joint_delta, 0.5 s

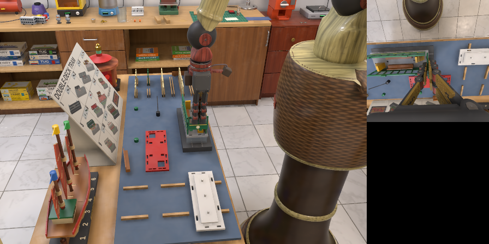R joints -22 15 46 99 0 20 6, 457 170 130, 0 0 -100, -26 97 0, 3. Torso joints 418. Base. Camera 362 1057 711, 13 -82 -56, -99 -17 1

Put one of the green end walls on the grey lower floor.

R504513505492499490496497 B500500500
